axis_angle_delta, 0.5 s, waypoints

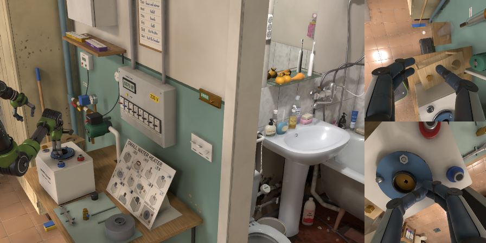R 514 69 239, -1 -1 -100, -63 -78 1, 0, tips 0 -4 142, 12 3 144, -12 7 146. L 551 440 321, 31 14 -94, 87 -44 22, 42, tips 0 30 146, 12 -28 146, -12 -29 147. Base. Camera -408 -1610 1207, 68 62 -40, 67 -74 1

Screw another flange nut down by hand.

right position: -0.2 0.1 0.1; rotation: 0.02 -0.01 1.00 19.0; gripper: 1.7; thumb: 0.0 -1.4 0.4; index: 0.0 1.5 0.3; middle: 0.0 0.8 0.1
left position: 0.0 0.0 0.0; gripper: 4.2; thumb: 0.0 0.0 -0.1; index: 0.0 0.0 0.0; middle: 0.0 0.0 0.0
base: 0.0 0.0 0.0
